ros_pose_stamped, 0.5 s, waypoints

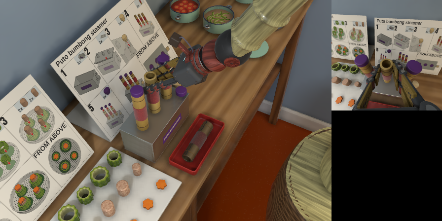R 571 90 217, 73 23 -65, 32 -95 2, 32. Camera 52 602 964, 44 -47 -77, -78 -63 -6
pose: {position: {x: 0.5710, y: 0.0899, z: 0.2167}, orientation: {x: -0.895, y: -0.151, z: -0.416, w: 0.058}}
gripper: {position: 0.0325}

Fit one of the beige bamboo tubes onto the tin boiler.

pose: {position: {x: 0.5707, y: 0.0894, z: 0.2092}, orientation: {x: -0.894, y: -0.151, z: -0.417, w: 0.058}}
gripper: {position: 0.0243}
